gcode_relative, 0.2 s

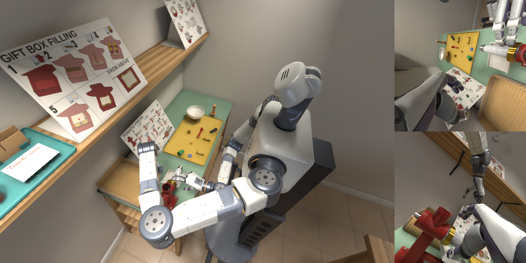R 408 131 980, 75 0 -67, 67 0 75, 81, tips 15 -2 124, 24 94 125, 6 95 126, -10 40 66, -21 39 60. L 598 101 1089, 59 0 -81, 30 93 23, 44, tips 15 -17 124, 23 -76 126, 6 -77 125, -10 -40 66, -21 -39 59. Base. Camera 198 572 1891, 21 -67 -72, -93 -36 6

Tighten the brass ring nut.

T1 G91 G1 X10.1 Y-0.6 Z-8.9 A0.0 B0.0 C0.0 S75.8
T1 M100 (thumb) -0.1 4.6 -0.3
T1 M100 (index) 0.0 1.7 -0.6
T1 M100 (middle) 0.0 0.9 -0.2
T2 G91 G1 X0.0 Y0.0 Z0.0 A0.0 B0.0 C0.0 S44.6
